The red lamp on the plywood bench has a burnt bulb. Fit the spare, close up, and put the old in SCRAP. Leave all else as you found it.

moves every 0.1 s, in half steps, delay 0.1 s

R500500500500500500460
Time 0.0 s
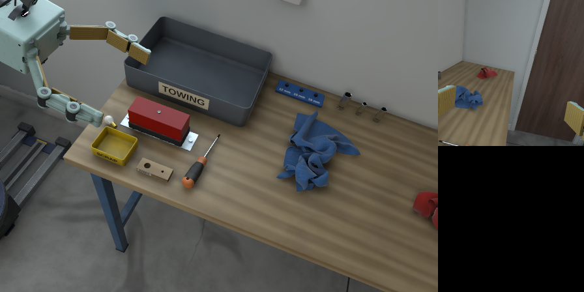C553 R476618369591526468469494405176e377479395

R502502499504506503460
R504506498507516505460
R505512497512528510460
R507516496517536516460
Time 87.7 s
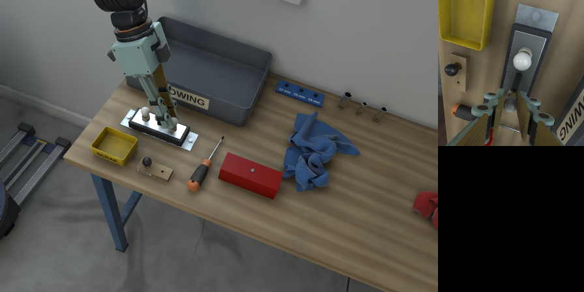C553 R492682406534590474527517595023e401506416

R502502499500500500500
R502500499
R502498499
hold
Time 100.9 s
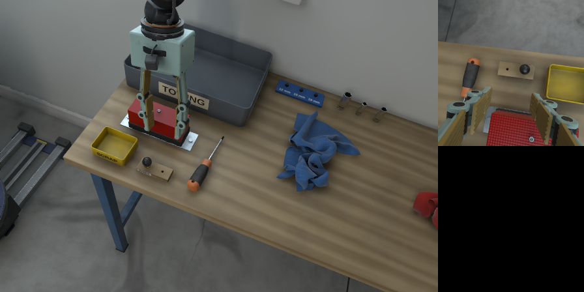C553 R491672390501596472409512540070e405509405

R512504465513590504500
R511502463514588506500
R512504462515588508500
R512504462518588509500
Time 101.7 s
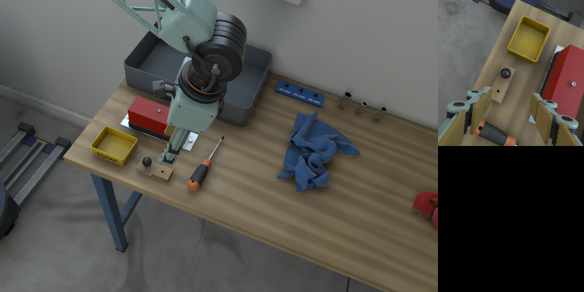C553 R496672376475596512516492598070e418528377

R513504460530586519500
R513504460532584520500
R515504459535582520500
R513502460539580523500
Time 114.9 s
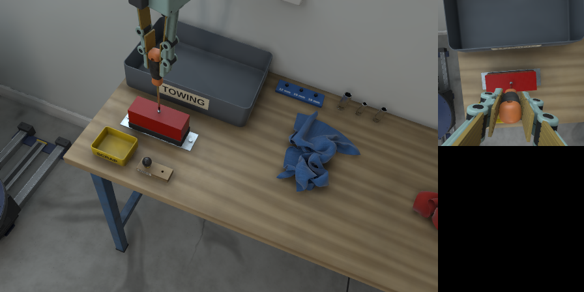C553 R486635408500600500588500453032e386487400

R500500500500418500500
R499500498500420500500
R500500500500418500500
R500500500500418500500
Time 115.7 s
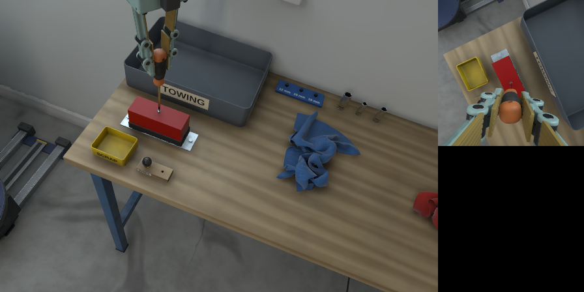C553 R486635408500600500580500560032e386488400

R500498500500418500500
R500500500500418500500
R500500500500418500500
R500500500500418500500
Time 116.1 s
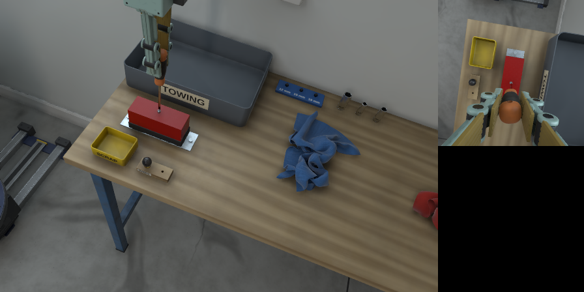C553 R486635408500600500525500597032e387488400

R500500500500418500500
R500500500500418500500
R500500500500418500500
R500498500500418500500
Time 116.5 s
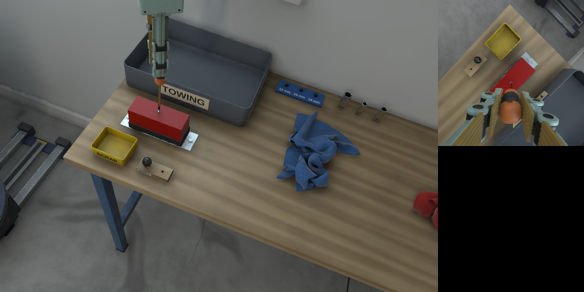C553 R486635408500600500465500594032e387488400

R500498500500418500500
R500500500500418500500
R500500500500418500500
R501500502500418500500
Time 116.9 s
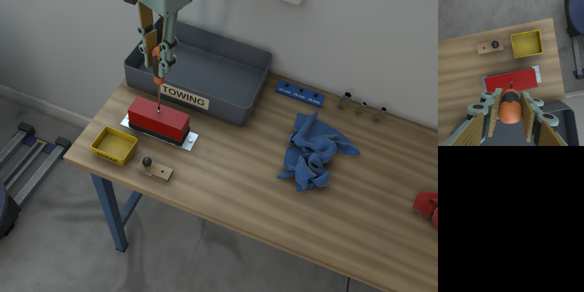C553 R486635408500600500418500558032e387488400

R501500502500418500500
R500500500500418500500
R500500500502418499500
R500498500502420499500
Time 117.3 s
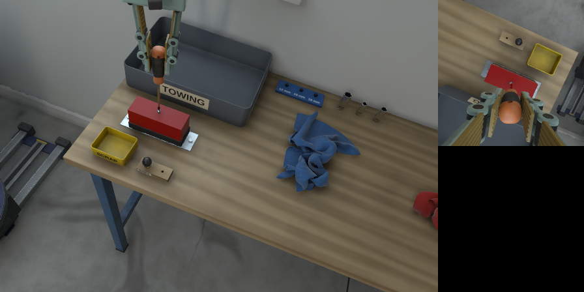C553 R486635408500600500400500501032e387488400

R500506500500446500500
R500514500
R500514500500522500500
R500504500500558500500
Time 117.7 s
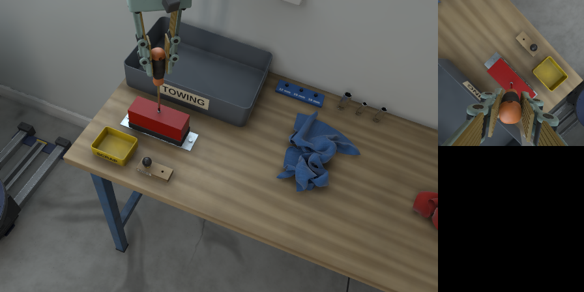C553 R486636408500600500404500471032e387488400

R499504498500580500500
R500504500500584500500
R500504500500584500500
R500504500500584500500
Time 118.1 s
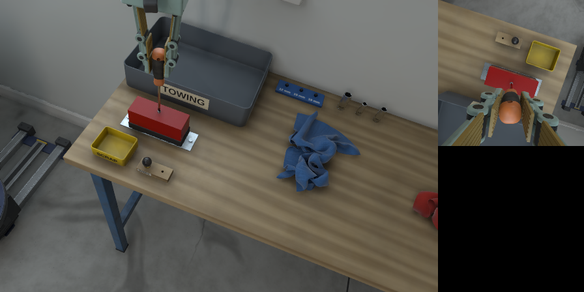C553 R486636408500600500403500526032e387488400

R500504500500584500500
R499504498500584500500
R498504501502584499500
R500504500500584500500
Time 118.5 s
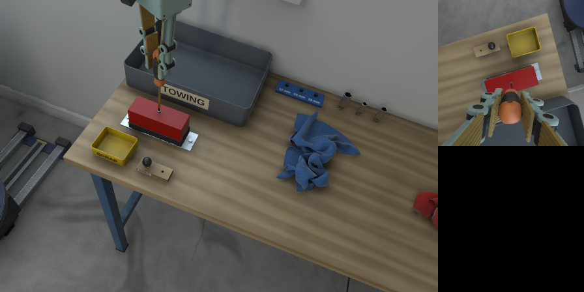C553 R486636408500600500435500576032e387488400

R500504500500584500500
R500504500500584500500
R500504500502584499500
R500504500502586499500
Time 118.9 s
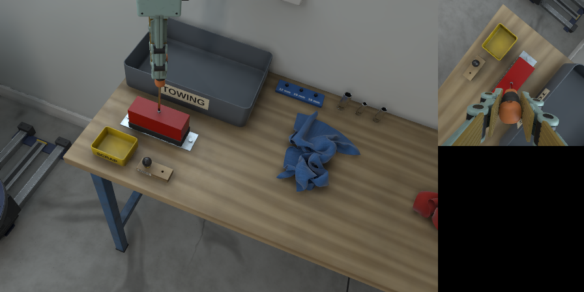C553 R486636408500600500482500598032e387488400

R500504500500584500500
R500504500499584498500
R500504500499584498500
R500504500502584499500
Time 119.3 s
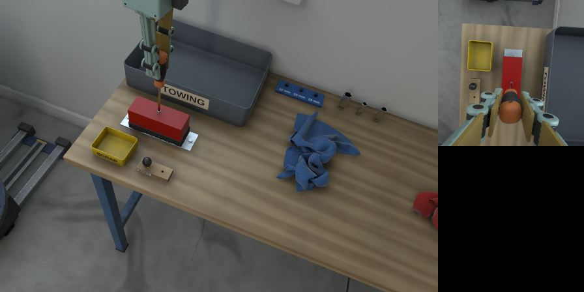C553 R486636408499600500541501591032e387488400

R500504500502584499500
R500504500499584498500
R499504503499584498500
R501504502500584500500
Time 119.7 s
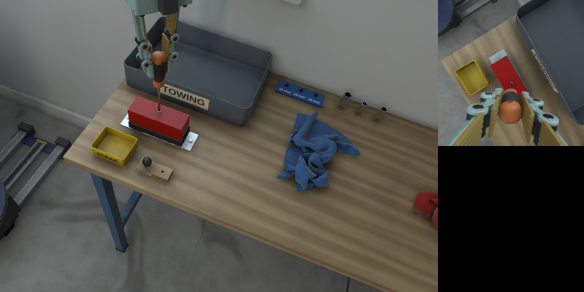C553 R486637408500600499589500545032e387488400

R500504500502584499500
R500504500502584499500
R500504500501584497500
R501504502500586500500
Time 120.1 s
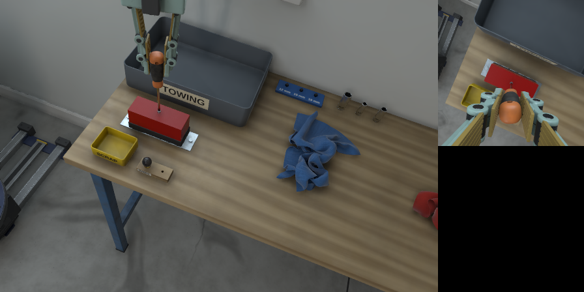C553 R486637408500600500599500486032e387488400

R503504501500584500500
R500504500499584498500
R500504500501584497500
R500504500501584497500
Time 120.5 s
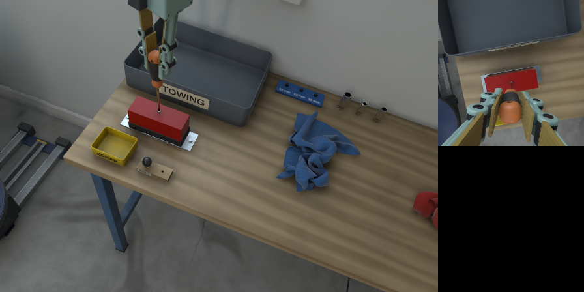C553 R486637408500600500574500432032e387489400

R502504499500584500500
R502504499500564500500
R500504500499532498500
hold
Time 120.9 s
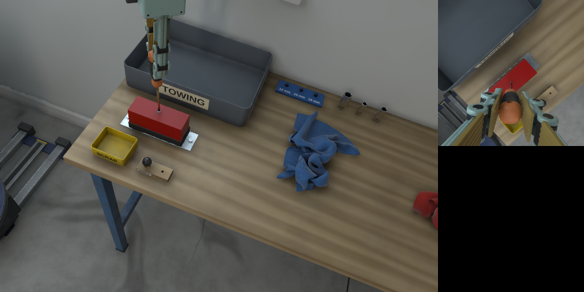C553 R486637408499600500532500405032e387488400

hold
hold
R502496499
R500490500500496500500
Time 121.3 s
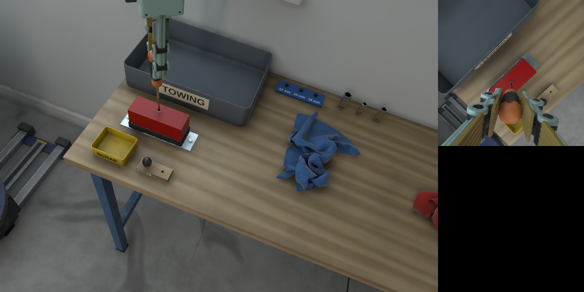C553 R486637408500600500531500405032e387488400

R500488500500468500500
R500492500499436498500
R500498500500420500500
R499500498500418500500
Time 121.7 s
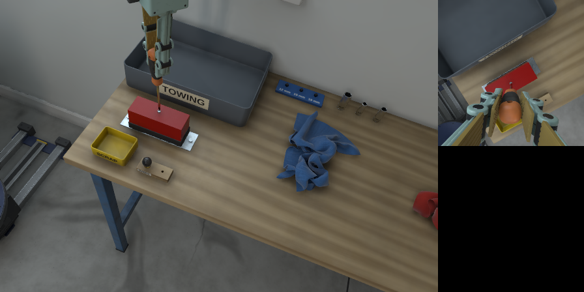C553 R486635408500600500559500419032e386487400

R499500498500418500500
R500500500500418500500
R500500500500418500500
R500500500500418500500
